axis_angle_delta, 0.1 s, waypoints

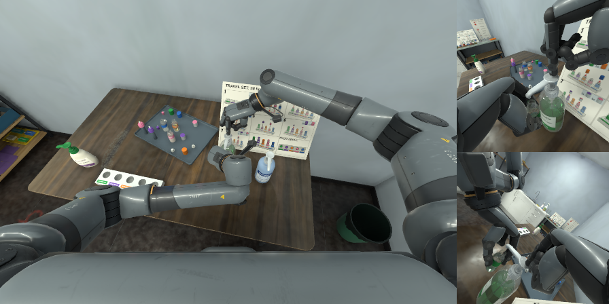R 560 -2 198, -5 31 -95, -17 94 31, 0, tips 24 44 81, 23 47 124, 6 44 75, -13 40 67. L 493 13 122, 40 -22 -89, -50 -86 -1, 21, tips 17 -27 123, 25 -63 125, 6 -65 124, -14 -43 56. Base. Head 0 57. Camera 121 0 726, 54 0 -84, 0 -100 0

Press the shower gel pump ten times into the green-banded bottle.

right position: 0.0 0.0 -2.0; rotation: 0.71 -0.11 -0.69 0.1; thumb: 0.0 0.0 0.0; index: 0.0 0.0 0.0; middle: 0.0 0.0 0.0; ring: 0.0 0.0 0.0
left position: 0.0 0.0 0.0; gripper: 0.7; thumb: 0.3 -2.1 -0.6; index: -0.1 1.2 -0.4; middle: 0.0 0.9 -0.3; ring: 0.0 0.1 0.0
base: 0.0 0.0 0.0
head: -0.7 -0.7
